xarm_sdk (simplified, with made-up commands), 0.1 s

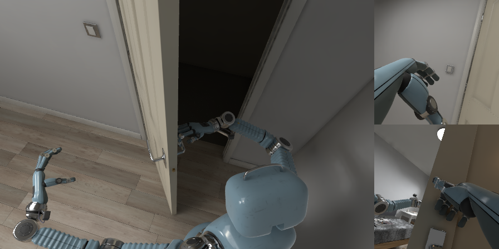R 451 15 1101, -26 69 -68, 22 73 65, 0, tips 66 134 68, 25 124 113, 5 129 120, -14 121 115, -34 106 98. L 595 487 1120, 26 -85 -46, -91 -6 -41, 108, tips 16 -23 126, 25 -155 127, 7 -155 127, -11 -156 122, -28 -156 103. Camera 65 259 1952, 47 -30 -83, -49 -87 4
right.set_servo_cartesian([450.6, 14.7, 1101.4, 136.2, -20.0, -178.8])
right.set_gripper_position(0)
right.move_thumb(66.2, 133.8, 67.5)
right.move_index(24.7, 123.7, 112.6)
right.move_middle(5.2, 128.9, 120.3)
right.move_ring(-14.1, 121.1, 115.0)
right.move_little(-33.6, 105.5, 97.9)
left.set_servo_cartesian([594.9, 486.5, 1120.5, -138.6, -52.1, -121.3])
left.set_gripper_position(850)
left.move_thumb(16.1, -22.9, 126.3)
left.move_index(24.9, -155.2, 127.3)
left.move_middle(6.5, -155.1, 127.3)
left.move_ring(-11.4, -155.8, 122.4)
left.move_little(-28.0, -155.7, 103.1)

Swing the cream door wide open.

right.set_servo_cartesian([463.1, 66.7, 1101.7, 137.4, -16.2, -178.9])
right.move_thumb(65.8, 133.7, 67.6)
right.move_index(24.2, 123.8, 112.9)
right.move_middle(5.2, 128.7, 120.4)
right.move_ring(-14.1, 121.2, 115.0)
right.move_little(-33.7, 105.4, 97.9)
left.set_servo_cartesian([594.6, 486.8, 1120.9, -138.5, -52.2, -121.5])
